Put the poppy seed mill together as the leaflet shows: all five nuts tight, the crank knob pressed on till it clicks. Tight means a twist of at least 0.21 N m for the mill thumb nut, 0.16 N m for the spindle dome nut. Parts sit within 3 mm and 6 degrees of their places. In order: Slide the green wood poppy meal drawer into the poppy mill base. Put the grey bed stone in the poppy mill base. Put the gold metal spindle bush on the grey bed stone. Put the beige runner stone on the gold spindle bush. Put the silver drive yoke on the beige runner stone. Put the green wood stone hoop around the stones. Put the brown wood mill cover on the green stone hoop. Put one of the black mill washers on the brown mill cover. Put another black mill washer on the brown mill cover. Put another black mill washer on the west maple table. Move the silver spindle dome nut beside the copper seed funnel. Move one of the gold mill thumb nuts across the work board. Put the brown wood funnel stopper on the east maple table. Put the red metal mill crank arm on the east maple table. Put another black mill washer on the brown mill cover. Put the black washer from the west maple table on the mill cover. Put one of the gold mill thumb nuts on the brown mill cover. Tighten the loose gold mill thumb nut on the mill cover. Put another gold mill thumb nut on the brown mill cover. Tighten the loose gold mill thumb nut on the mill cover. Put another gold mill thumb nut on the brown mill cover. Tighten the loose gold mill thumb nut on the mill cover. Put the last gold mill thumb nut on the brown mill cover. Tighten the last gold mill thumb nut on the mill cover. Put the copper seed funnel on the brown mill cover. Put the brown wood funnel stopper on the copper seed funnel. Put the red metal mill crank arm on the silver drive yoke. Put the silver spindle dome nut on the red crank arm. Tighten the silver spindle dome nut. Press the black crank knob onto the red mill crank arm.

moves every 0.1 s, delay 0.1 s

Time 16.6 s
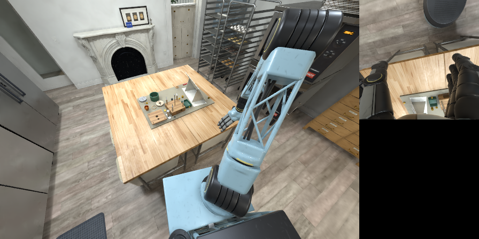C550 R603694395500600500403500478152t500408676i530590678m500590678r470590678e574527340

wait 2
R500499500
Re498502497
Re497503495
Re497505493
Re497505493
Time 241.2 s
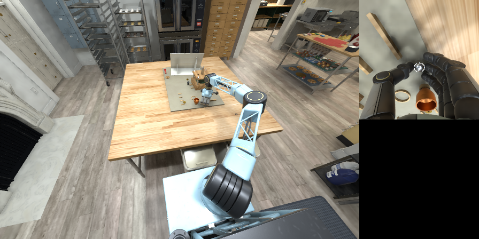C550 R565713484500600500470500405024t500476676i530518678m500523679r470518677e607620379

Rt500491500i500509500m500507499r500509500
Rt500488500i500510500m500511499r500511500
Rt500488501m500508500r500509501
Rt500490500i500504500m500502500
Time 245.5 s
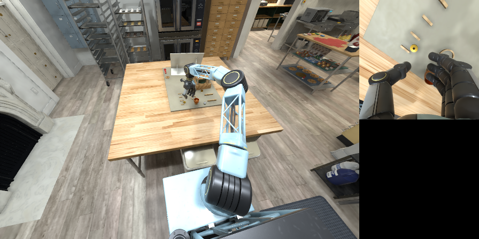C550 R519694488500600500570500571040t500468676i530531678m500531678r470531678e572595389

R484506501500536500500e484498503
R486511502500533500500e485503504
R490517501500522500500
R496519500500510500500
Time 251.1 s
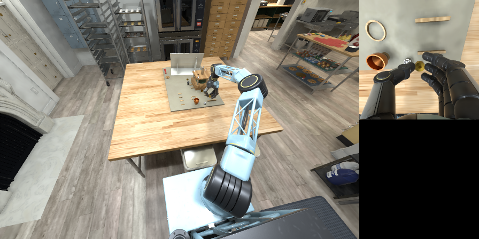C550 R578696491500600500600500508022t500478675i530516676m500523678r470517676e596597381

R550512501m500490497e515519496
R546514502501502499500
R541518501501502499500r500501500
R531518501t500505499i500501501
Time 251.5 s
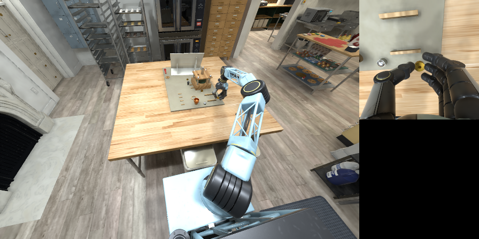C550 R600701492500600500600501506022t500478675i530516676m500523678r470517676e602604380

R520519501
R510515501
R503507500
Rt500505499m500493498r500501501
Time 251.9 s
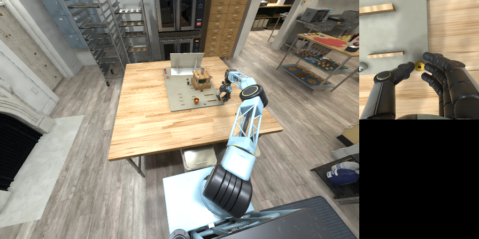C550 R610709492500600500600500505022t500477676i530517677m500523678r470518676e603611380

Rt500504499
Ri500501500
Rt500503499m500494498
Rt500502499r500501500
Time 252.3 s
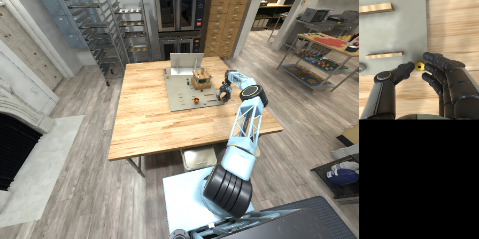C550 R610709493500600500600500505022t500477676i530517677m500523678r470519677e603611380

Ri500501500
Rm500495499
Rt500504498m500493498
Rt500506498i500499500r500499500
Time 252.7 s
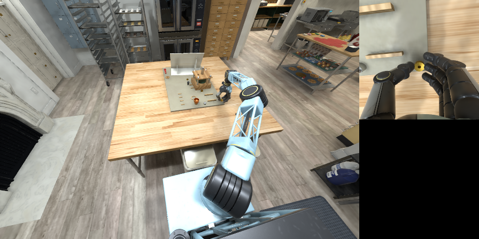C550 R610709493500600500600500505023t500476676i530518677m500523678r470519677e603611380

R498502499m500492498
R496505499t500507498i500498500m500491498r500498500
R494507498
R495507499
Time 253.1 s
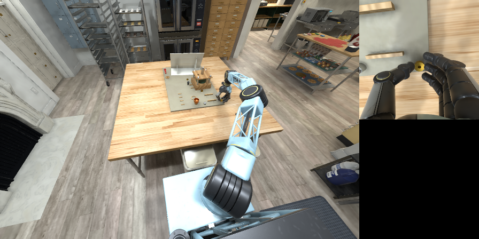C550 R609710492500600500600500505022t500477676i530517677m500523678r470518677e603611380

R497506499t500505499m500493498
R499505500t500503499i500501500r500501500
R500504500t500502499i500502500m500494498r500502500
Rm500495498
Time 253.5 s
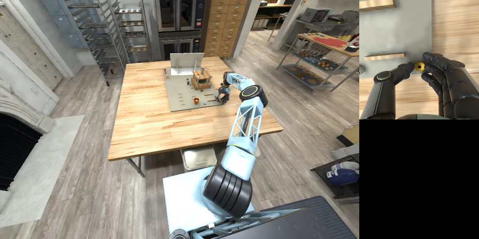C550 R607713492500600500600500505022t500477676i530516677m500523679r470518677e603612381

Rt500502500i500502501
Rt500504499i500500501m500493498
Rt500506498i500499500m500492498r500499500
Rt500503499m500496499
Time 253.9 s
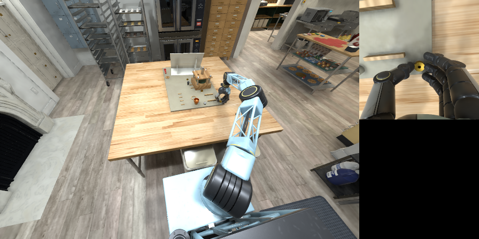C550 R608713492500600500600500505023t500477676i530519678m500523678r470519677e603612381

Rt500499500i500500499m500501500r500499500
Ri500501500r500501500
Rt500499500i500502500m500501500r500502500
Rt500498500i500502500m500501500r500503500
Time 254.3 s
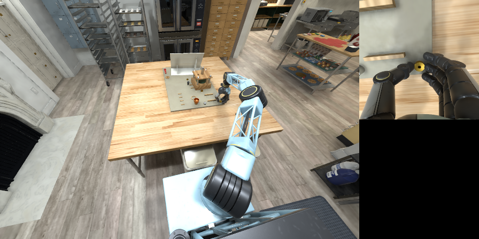C550 R608713492500600500600500505024t500476676i530518677m500523678r470519677e603612381

Ri500503500m500502500r500503500
Rt500494500i500506500m500506500r500505500
Rt500492500i500508500m500508500r500506500
Rt500492500i500507501m500508500r500506501
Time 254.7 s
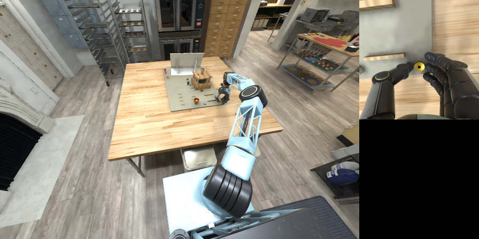C550 R608713492500600500600500505030t500473676i530523677m500526678r470523677e603612381

Rt500493500m500506500
R499496500
R500489500t500499500
R500478500t500502500m500498500e503490497
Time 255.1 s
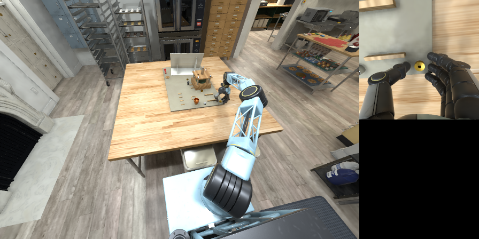C550 R607712492500600500600500505044t500466676i530528678m500533678r470528678e603612381

R500466499t500503500m500496500e504484496
R500464500t500503500
R500469500
R499480500
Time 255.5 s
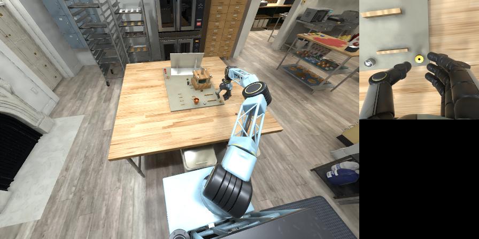C550 R607699492500600501600500505038t500469676i530528678m500529678r470528678e604605379

hold
hold
hold
hold
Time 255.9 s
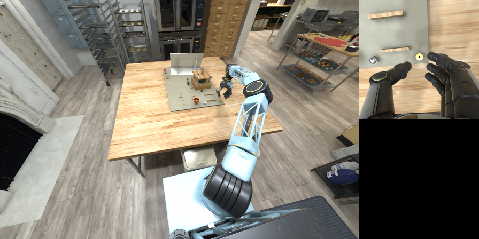C550 R607696492500600500600500505037t500469676i530528678m500529678r470528678e603602378

R500499500
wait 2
Ri500501500r500501500
Rt500491503i500514503m500508503r500514503
Rt500471507i500545504m500528506r500545503
Rt500451504i500576491m500548503r500576490
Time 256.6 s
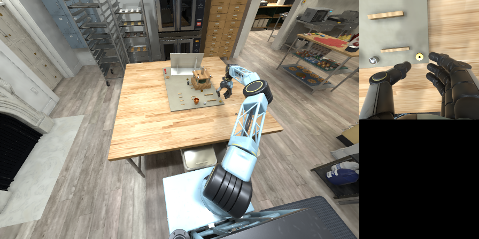C550 R607696492500600500600500505046t500465677i530536680m500534680r470536680e603603378

Rt500449497i500577477m500549497r500577477
Rm500534494
hold
Rt500489496i500509492r500509493
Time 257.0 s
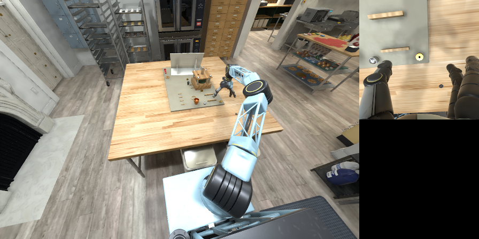C550 R607696492500600500600500505149t500414678i530619662m500587679r470619662e603603379

Rt500495498
R500499499t500499499m500499500
R500494491500499500500t500505500m500495500
R501487480500497500500t500508500m500492500
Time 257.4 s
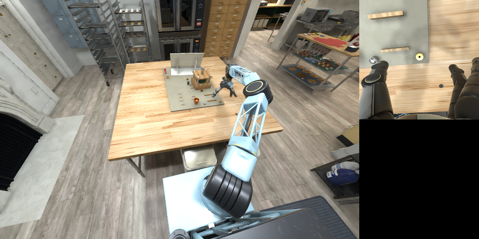C550 R607695491500600500600500505152t500409676i530624657m500589678r470625657e603602378

R501479466500494501500t500510500m500490500e527464473
R501473457500492501500t500510500m500490500e531457464
R502469451500491501500t500509499m500490499e530453458
R502468448499491500500t500507499m500490499e526455456
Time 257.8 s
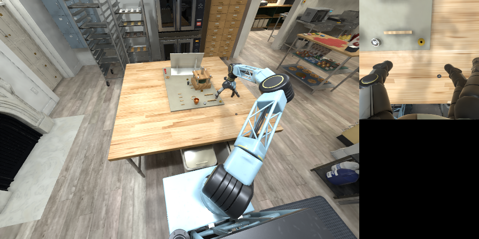C550 R608687477500600501599500514131t500421676i530625657m500576679r470625657e613588367

R501467447499491501500t500506500m500490500e522457455
R501468448499491501500t500506500m500490500e518459454
R502467447499490501500t500507500m500489500e515461454
R501467447499490501500t500508500m500488500e512463453
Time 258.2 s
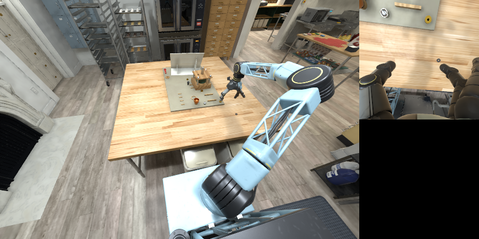C550 R608673454501600501596499527111t500428676i530625657m500563678r470625657e623568348

R501467447498491501500t500509500m500488500e509465452
R501468447498491501500t500509500m500489500e506467452
R502467447499490501500t500509500m500489494e504469450
R502467447499490501500t500509500m500489489e501470448
